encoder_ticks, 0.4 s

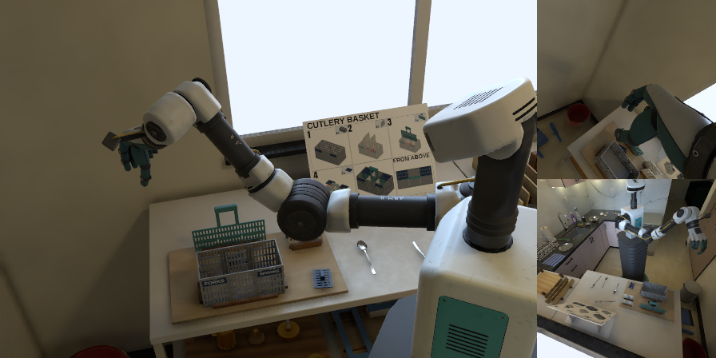R joints 78 -15 65 151 98 -155, 685 -36 503, 22 -1 -98, 87 -44 20, 44, tips 15 17 124, 24 75 126, 6 77 125, -10 40 66, -21 39 60. Torso joints 459. Base. Camera -45 681 1129, 42 -72 -56, -89 -46 -7
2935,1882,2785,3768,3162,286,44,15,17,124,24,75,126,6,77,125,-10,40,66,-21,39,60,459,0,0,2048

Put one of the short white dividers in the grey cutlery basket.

2854,1942,2818,3656,3058,399,28,15,26,124,24,67,126,6,68,125,-10,41,66,-21,39,59,459,0,0,2048
